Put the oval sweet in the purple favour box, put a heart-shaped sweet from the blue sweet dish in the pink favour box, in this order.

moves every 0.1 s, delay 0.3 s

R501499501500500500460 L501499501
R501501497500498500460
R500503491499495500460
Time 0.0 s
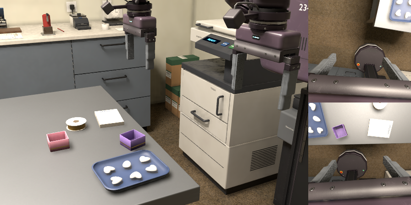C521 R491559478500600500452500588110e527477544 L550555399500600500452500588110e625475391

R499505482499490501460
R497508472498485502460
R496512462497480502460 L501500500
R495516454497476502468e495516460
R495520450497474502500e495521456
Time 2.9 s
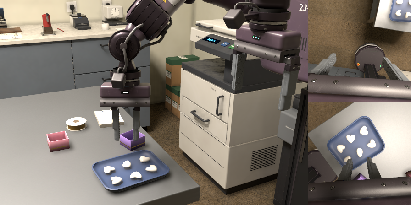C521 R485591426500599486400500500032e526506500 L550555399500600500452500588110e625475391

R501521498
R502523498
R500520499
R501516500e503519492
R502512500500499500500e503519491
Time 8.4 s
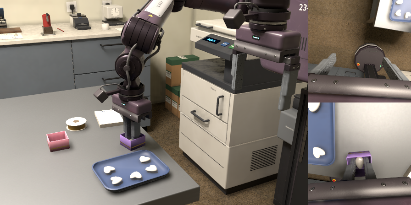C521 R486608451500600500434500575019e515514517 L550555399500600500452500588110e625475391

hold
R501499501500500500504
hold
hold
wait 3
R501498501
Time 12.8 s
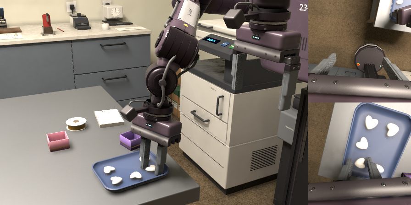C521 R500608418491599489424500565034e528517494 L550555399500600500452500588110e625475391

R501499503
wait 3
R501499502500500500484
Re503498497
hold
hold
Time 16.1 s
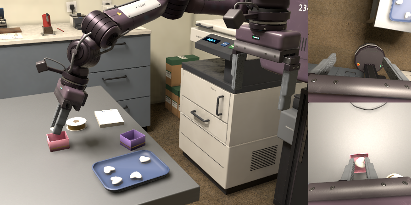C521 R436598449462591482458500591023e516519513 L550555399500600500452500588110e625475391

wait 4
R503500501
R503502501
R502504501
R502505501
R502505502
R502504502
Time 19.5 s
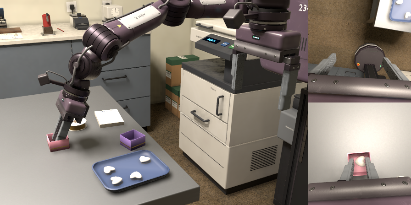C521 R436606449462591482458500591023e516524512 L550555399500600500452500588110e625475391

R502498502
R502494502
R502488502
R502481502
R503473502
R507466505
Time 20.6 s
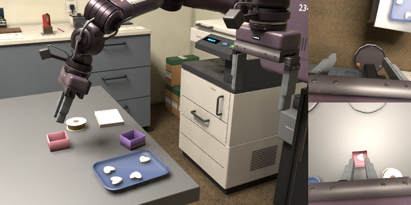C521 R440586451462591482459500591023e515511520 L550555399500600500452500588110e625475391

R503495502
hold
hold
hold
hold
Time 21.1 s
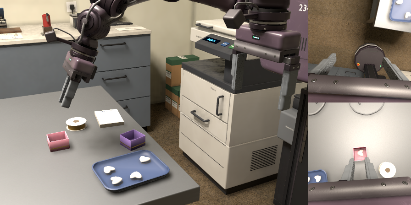C521 R442580452462591482459500591023e515507523 L550555399500600500452500588110e625475391

hold
hold
hold
hold
hold
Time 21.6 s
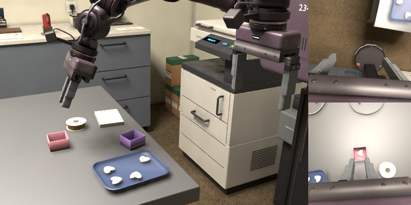C521 R442580452462591482459500591023e515507523 L550555399500600500452500588110e625475391

hold
hold
hold
hold
hold
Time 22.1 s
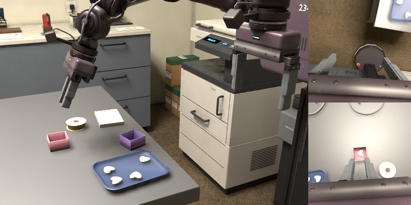C521 R442580452462591482459500591023e515507523 L550555399500600500452500588110e625475391

done
